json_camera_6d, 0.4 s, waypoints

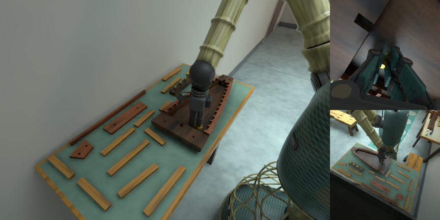R 131 45 768, 2 74 67, 31 -64 70, 11. Base. Camera 587, 0 -74 -67
{"arm": {"position": [0.131, 0.045, 0.768], "rotation": [-0.951, -0.191, 0.241, 0.307, -0.640, 0.704], "gripper": 0.011}, "base": [0.000, 0.000, 0.000]}

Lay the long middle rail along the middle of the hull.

{"arm": {"position": [0.131, 0.044, 0.766], "rotation": [-0.952, -0.191, 0.241, 0.307, -0.640, 0.704], "gripper": 0.022}, "base": [0.000, 0.000, 0.000]}
